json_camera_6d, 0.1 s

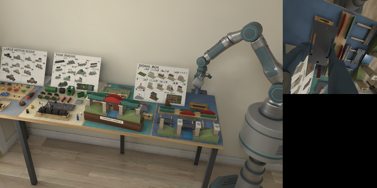R 424 -12 1873, -7 89 45, -16 43 -89, 56. Base. Camera 1102, 5 -86 -52
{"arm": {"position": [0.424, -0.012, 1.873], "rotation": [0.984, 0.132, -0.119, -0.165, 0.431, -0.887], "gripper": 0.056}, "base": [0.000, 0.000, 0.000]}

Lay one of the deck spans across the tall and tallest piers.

{"arm": {"position": [0.425, -0.012, 1.873], "rotation": [0.984, 0.132, -0.119, -0.165, 0.432, -0.887], "gripper": 0.046}, "base": [-0.051, 0.025, -0.001]}
